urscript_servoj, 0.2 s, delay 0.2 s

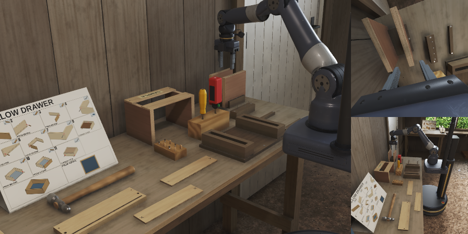R joints 14 50 51 0 79 77, 626 -146 209, 0 0 -100, -100 3 0, 55. Torso joints 512. Base. Camera -505 1462 714, 63 -69 -36, -75 -66 -3
servoj([0.2526, 0.8699, 0.8875, 0.0003, 1.3829, 1.3465])
rq_move(128)
set_torso([0.512])
set_base([0.000, 0.000, 0.0000])

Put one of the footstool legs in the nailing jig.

servoj([0.2924, 0.9135, 0.9090, -0.0006, 1.3215, 1.3069])
rq_move(156)
set_base([0.000, 0.000, -0.0002])
